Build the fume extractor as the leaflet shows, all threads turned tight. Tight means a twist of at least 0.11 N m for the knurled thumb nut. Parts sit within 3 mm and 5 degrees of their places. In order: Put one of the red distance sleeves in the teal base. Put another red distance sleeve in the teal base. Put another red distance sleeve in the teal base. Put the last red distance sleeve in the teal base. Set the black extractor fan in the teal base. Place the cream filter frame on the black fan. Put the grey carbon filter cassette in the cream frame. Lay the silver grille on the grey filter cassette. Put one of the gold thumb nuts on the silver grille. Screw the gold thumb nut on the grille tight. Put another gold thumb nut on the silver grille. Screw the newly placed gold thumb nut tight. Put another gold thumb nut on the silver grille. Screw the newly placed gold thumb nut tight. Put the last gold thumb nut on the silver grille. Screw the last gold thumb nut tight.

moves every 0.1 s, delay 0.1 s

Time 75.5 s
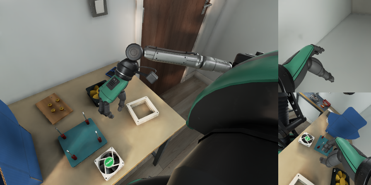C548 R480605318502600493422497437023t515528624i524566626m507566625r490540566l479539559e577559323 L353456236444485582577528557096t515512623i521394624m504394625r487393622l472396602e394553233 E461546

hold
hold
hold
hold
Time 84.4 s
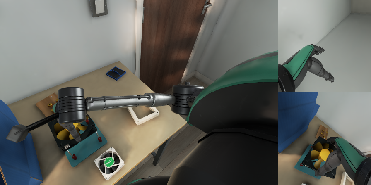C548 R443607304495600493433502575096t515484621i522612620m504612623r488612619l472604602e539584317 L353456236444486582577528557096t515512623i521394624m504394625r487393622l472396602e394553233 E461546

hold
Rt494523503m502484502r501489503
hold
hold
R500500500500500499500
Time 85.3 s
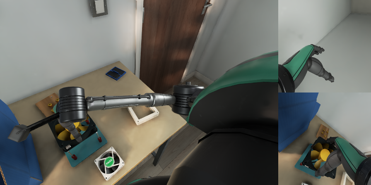C548 R443608304497600492433503574096t515483621i522611621m505611623r488611619l472604602e539584317 L353456236444486582577528557096t515512623i521394624m504394625r487393622l472396602e394553233 E461546

R499500499500501500500
R500500498t496522503
hold
R501499499
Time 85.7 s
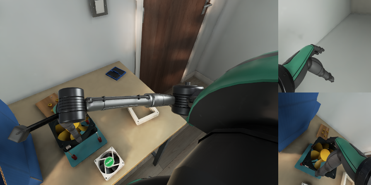C548 R443608304497600492433503574096t515483621i522611621m504611623r488611619l472604602e539584317 L353456236444486582577528557096t515512623i521394624m504394625r487393622l472396602e394553233 E461546

R502500499
R502500500
R501500501
R500499501
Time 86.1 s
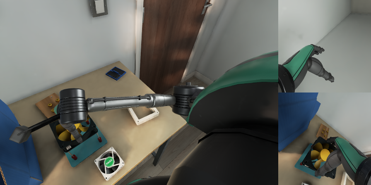C548 R444609304497600492433503575096t515483621i521611621m504611623r488611619l472604602e540584317 L353457236444486582577528557096t515512623i521394624m504394625r487393622l472396602e394553233 E461546

R499499501500499500500t497522503r501488503
R499499500
R499500499500500500500
R500500499
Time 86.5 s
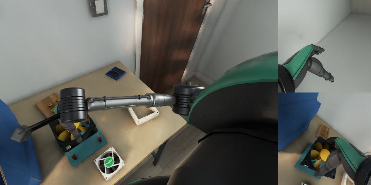C548 R443609305497600492433504574096t516483621i521611621m504611623r488611619l472604602e540584317 L353456236444486582577528557096t515512623i521394624m504394625r487393622l472396602e394553233 E461546

R501500499
R501500500
R500501500
R500503500
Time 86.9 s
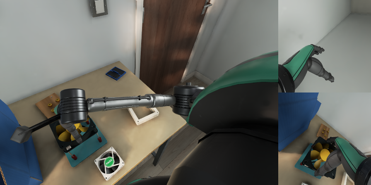C548 R444609304497600492433504574096t516483621i521611621m504611623r488611619l472604602e540584317 L353456236444486582577528557096t515512623i521394624m504394625r487393622l472396602e394553233 E461546

R500503499
hold
Rt495523503m502484502r502489503
hold
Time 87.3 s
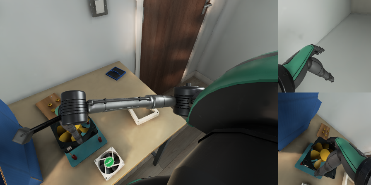C548 R443611304497600492433504574096t516483621i522611621m504611623r488611619l472604602e540584317 L353456236444486582577528557096t515512623i521394624m504394625r487393622l472396602e394553233 E461546

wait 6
R501509499
R501520500
R501528500
R501538500t500533504i499482505m500489501r500496501
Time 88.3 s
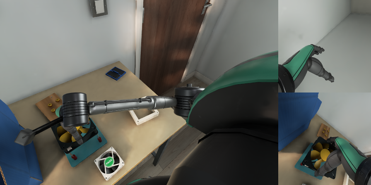C548 R443612305495600493433502574096t516483621i522611621m504611623r488611619l472604602e541585317 L353456236444485582577528557096t515512623i521394624m504394625r487393622l472396602e394553233 E461546

R498500502500500500500
R496496503
Rt498529503i499477506m500486502
hold
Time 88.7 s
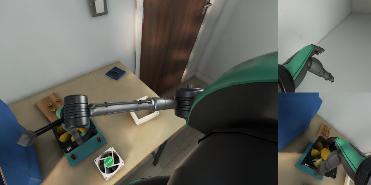C548 R443613304495600493433502574096t518485622i521614619m503613622r487613618l472605602e542585315 L353457236444486582577528557096t515512623i521394624m504394625r487393622l472396602e395553232 E461546

hold
R501498500501500501500t495529503
R501499499502500501500
R501501499
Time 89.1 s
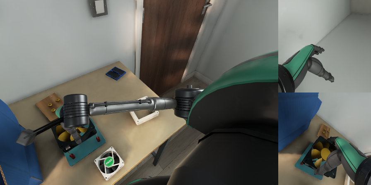C548 R442613305494600493433501574096t518486622i521614619m503613622r487613618l472605602e541586316 L353456236444485582577528557096t515512623i521394624m504394625r487393622l472396602e394553233 E461546

R501502499501500501500t494529503i500477507m501486503
R501504499
R501506499
R501507499t493528503i500476507m501485502r502493502l501500500
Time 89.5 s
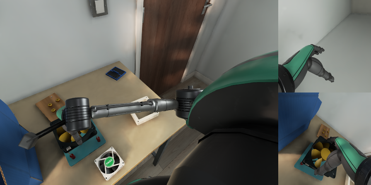C548 R443614305493600495433499574096t518486622i521614619m504613622r487613618l472605602e542586315 L353456236444486582577528557096t515512623i521394624m504394625r487393622l472396602e394553233 E461546

R501507500
R501504499
hold
Rt492528503m502485502
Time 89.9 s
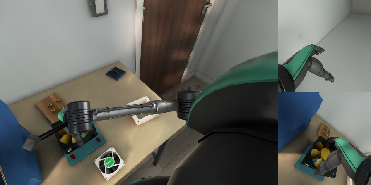C548 R443617305493600495433499574096t517486622i522614620m504613622r488613618l472605602e543587314 L353457236444486582577528557096t515512623i521394624m504394625r487393622l472396602e394553233 E461546

hold
hold
R501503499
R501507499500499499500
